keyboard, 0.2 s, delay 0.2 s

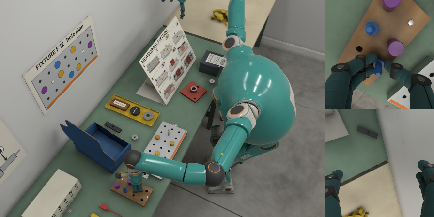R 55 1015 1530, -29 91 28, -68 -41 61, 126, tips 0 -75 146, 12 74 147, -12 74 147. L -118 1235 529, 0 100 -1, -11 1 99, 10, tips 0 15 145, 12 -12 146, -12 -13 147. Base. Camera 1272, -1 79 61, 100 1 0

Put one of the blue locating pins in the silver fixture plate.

L> d3 r23 w3 k1 j1 x10
